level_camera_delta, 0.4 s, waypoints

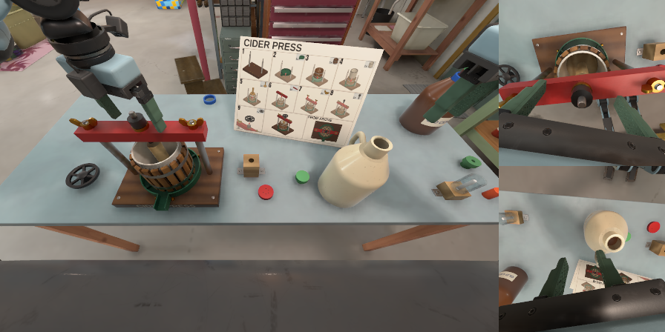R 347 199 251, 0 100 0, -95 0 -30, 46. L -239 248 288, 0 100 1, 94 0 -34, 110. Base. Head 0 56. Camera 1249, 0 83 56, 100 0 0

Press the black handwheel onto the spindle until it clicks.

R500500500500500500501 L490445499500494500500 B500500500 E499500
